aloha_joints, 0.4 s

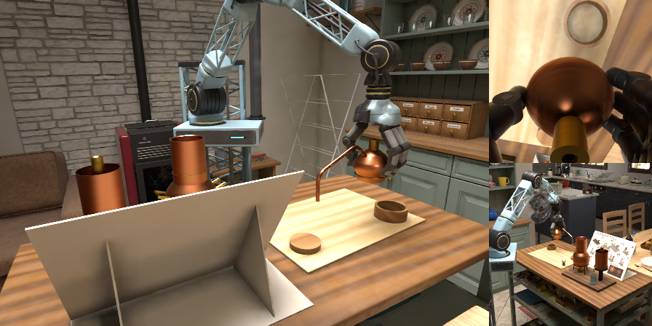R joints -41 38 15 90 -11 53 11, 513 575 190, 0 1 -100, 66 75 1, 93, tips 0 -60 176, 30 48 178, 0 56 178, -30 48 178. Torso joints 579. Camera 1348 331 436, -95 -13 -28, -12 99 -3
[-0.718, 0.662, 0.267, 1.572, -0.198, 0.923, 0.193, 0.61, 0.000, -0.060, 0.176, 0.030, 0.048, 0.178, 0.000, 0.056, 0.178, -0.030, 0.048, 0.178, 0.579]

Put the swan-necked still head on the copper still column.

[-0.579, 0.545, 0.274, 1.635, -0.167, 0.980, 0.060, 0.51, 0.000, -0.039, 0.174, 0.030, 0.037, 0.177, 0.000, 0.040, 0.177, -0.030, 0.037, 0.177, 0.579]
